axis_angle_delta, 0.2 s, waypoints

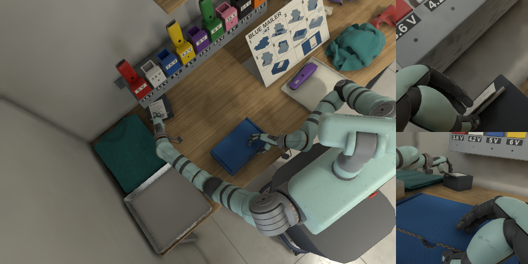R 313 90 81, 9 69 -72, 97 11 23, 35, tips 14 21 103, 18 66 105, 4 72 104. L 717 354 87, 68 -19 -71, -68 19 -71, 11, tips 13 -27 104, 17 -50 105, 4 -51 105. Base. Camera 44 306 1268, 38 -5 -92, -56 -81 -19

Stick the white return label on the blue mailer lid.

right position: 0.1 0.0 -0.3; rotation: -0.39 0.89 -0.26 0.6; thumb: 0.0 0.1 0.0; index: 0.0 0.0 0.0; middle: -0.3 0.0 0.1
left position: 0.0 0.0 0.1; gripper: 0.3; thumb: 0.0 -0.4 0.0; index: 0.0 0.5 0.0; middle: 0.0 0.5 0.0
base: 0.0 0.0 0.0
